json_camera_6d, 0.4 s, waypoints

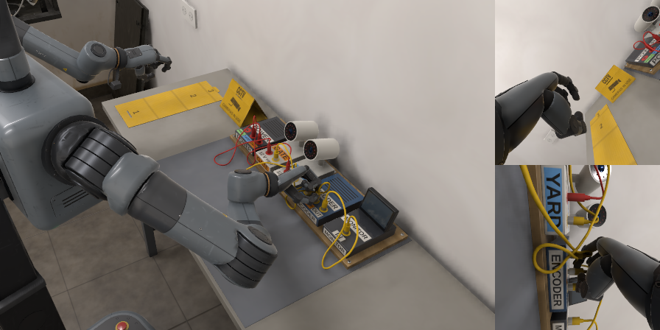R 189 83 1232, 81 57 13, 48 -78 40, 0, tips 10 39 106, 25 57 112, 6 45 63, -14 42 56. L -275 -287 1446, 29 30 91, -81 58 7, 12, tips 18 -26 107, 26 -66 109, 6 -44 75, -13 -41 66. Base. Camera 927, 1 -76 -65
{"right": {"position": [0.189, 0.083, 1.232], "rotation": [-0.329, 0.258, 0.908, 0.485, -0.780, 0.397], "gripper": 0.000, "thumb": [0.010, 0.039, 0.106], "index": [0.025, 0.057, 0.112], "middle": [0.006, 0.045, 0.063], "ring": [-0.014, 0.042, 0.056]}, "left": {"position": [-0.275, -0.287, 1.446], "rotation": [0.506, 0.759, -0.410, -0.813, 0.578, 0.068], "gripper": 0.012, "thumb": [0.018, -0.026, 0.107], "index": [0.026, -0.066, 0.109], "middle": [0.006, -0.044, 0.075], "ring": [-0.013, -0.041, 0.066]}, "base": [0.000, 0.000, 0.000]}

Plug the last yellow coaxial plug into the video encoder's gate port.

{"right": {"position": [0.188, 0.097, 1.234], "rotation": [-0.340, 0.274, 0.900, 0.485, -0.768, 0.418], "gripper": 0.000, "thumb": [0.022, 0.062, 0.090], "index": [0.023, 0.027, 0.086], "middle": [0.006, 0.045, 0.063], "ring": [-0.013, 0.042, 0.057]}, "left": {"position": [-0.274, -0.286, 1.445], "rotation": [0.505, 0.760, -0.408, -0.814, 0.577, 0.067], "gripper": 0.012, "thumb": [0.018, -0.026, 0.107], "index": [0.026, -0.067, 0.109], "middle": [0.006, -0.044, 0.076], "ring": [-0.013, -0.041, 0.066]}, "base": [0.000, 0.000, 0.000]}
